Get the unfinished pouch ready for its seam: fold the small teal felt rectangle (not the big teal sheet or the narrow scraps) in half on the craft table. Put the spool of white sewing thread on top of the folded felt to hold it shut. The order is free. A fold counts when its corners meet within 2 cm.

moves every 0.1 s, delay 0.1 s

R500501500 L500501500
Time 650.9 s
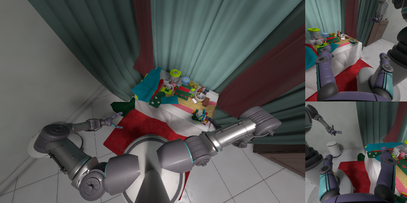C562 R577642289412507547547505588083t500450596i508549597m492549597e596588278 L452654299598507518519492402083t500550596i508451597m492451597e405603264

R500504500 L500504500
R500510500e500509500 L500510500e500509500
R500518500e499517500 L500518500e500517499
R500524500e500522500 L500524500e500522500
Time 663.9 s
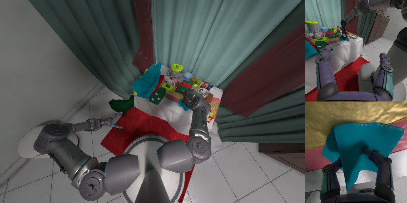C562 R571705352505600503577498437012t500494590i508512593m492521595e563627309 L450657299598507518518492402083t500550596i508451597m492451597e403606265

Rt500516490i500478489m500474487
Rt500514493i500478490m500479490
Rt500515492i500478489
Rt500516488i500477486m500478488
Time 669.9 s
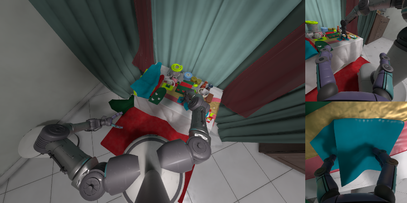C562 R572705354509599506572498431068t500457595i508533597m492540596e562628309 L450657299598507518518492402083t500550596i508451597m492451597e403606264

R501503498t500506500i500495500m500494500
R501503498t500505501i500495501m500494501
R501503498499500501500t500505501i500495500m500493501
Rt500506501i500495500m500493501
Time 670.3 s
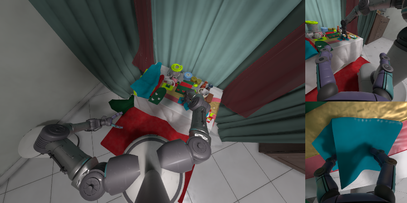C562 R573705353509599505573497431061t500461595i508529597m492537596e563627308 L450657299598507518518492402083t500550596i508451597m492451597e403606264

R500504498499500501500i500495500
R500504498499500501500t500506500i500495500
R500504498t500506500i500495500m500494500
R501504497t500506500i500495500m500494500
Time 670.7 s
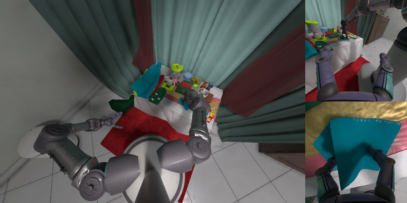C562 R573705353507600504573497432056t500464596i508527597m492535596e563628308 L450657299598507518518492402083t500550596i508451597m492451597e403606264

Rt500506500i500495500
R500504498499500501500i500495500m500494501
R500504498t500505501i500495500m500494501
R500504497499501502500t500505501m500494501
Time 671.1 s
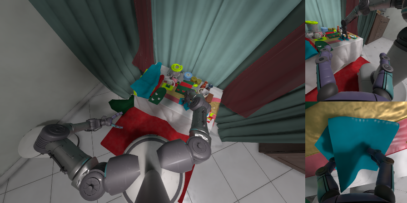C562 R573705352507600504573497432050t500468595i508524597m492532596e564628308 L450657299598507518518492402083t500550596i508451597m492451597e403606264

R500504497t500505500i500495500
R500504497t500505500i500495500m500494500
R500504497t500505500i500495500
Rt500505500i500495500m500495500
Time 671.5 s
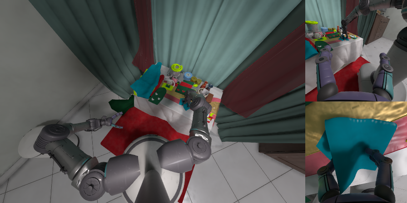C562 R573705352506600503572498431043t500471596i508521597m492529596e564627308 L450657299598507518518492402083t500550596i508451597m492451597e403606264

Rt500505500i500495500m500495500
R500503499t500505500m500495501
Rt500505500i500495500
Rt500505500i500495500m500495500
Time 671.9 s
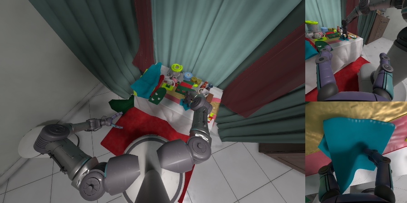C562 R573705351506600503572498431037t500474596i508518597m492527596e565627308 L450657299598507518518492402083t500550596i508451597m492451597e403606264

Rt500505500i500495500m500495500
Rt500505500i500494500
Rt500505500m500495500
Rt500505500i500494500
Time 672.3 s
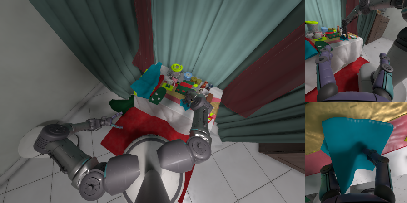C562 R573704351506600503572498431031t500478596i508517597m492525597e565627308 L450657299598507518518492402083t500550596i508451597m492451597e403606264

Rt500505500i500493499m500495500
Rt500505500m500495500
Rt500506500i500493499m500495500
Rt500506500m500495500
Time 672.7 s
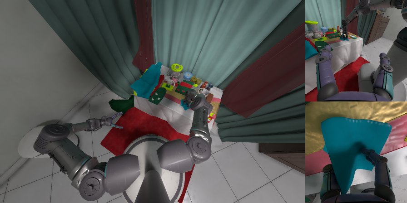C562 R573704351506600503572498431025t500482596i508514597m492522597e565627308 L450657299598507518518492402083t500550596i508451597m492451597e403606264

Rt500506500i500494500m500495500
Rt500506500
Rt500507499m500495500
Rm500495500
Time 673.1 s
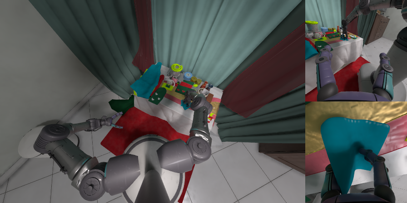C562 R573704351505600503572498431017t500487597i508510597m492520597e565627308 L450657299598507518518492402083t500550596i508451597m492451597e403606264

Rm500495500
Rm500495500
Rm500495500
Rm500494500
hold
R499503500
R499502500t500508497i500493497m500493498
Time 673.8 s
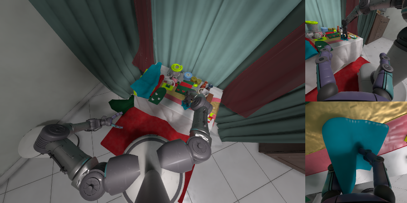C562 R573704351506600502572498431011t500491596i508509597m492518597e565626308 L450657299598507518518492402083t500550596i508451597m492451597e403606264

Rt500521487i500482491m500482493
R500502499t500528477i500475484m500474487
Rt500524481i500477486m500481490
R500500500t500520485i500479488m500486493
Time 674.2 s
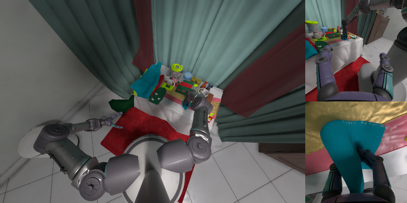C562 R573704351505600503572498431000t500497594i508507596m492509595e565626308 L450657299598507518518492402083t500550596i508451597m492451597e402606264

Rt500517488i500481490m500488495
R501497500t500516489i500482491m500489495
R501492500t500515490i500483491m500490495
R499487500t500514491i500484492m500490496
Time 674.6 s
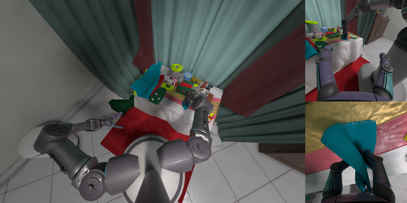C562 R573703351505600503572498431000t500498593i508506596m492509595e565625308 L450657299598507518518492402083t500550596i508451597m492451597e402606264

R495480500t500513492m500491496
R490474498501499501500i500485493m500492497
R485471495502497504500t500512493i500486493
R486477495502497505500t500511493m500493497
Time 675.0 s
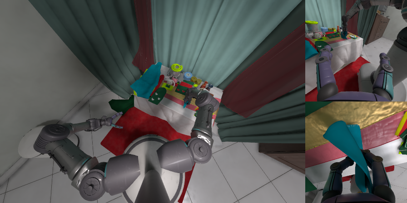C562 R571694351505600503573499431000t500498593i508506596m492509595e568615308 L450657299598507518518492402083t500550596i508451597m492451597e402606264

R492489498t500510494i500487494
Rt500509495m500494498
R500501500i500488495m500495498
Rt500508496i500489495
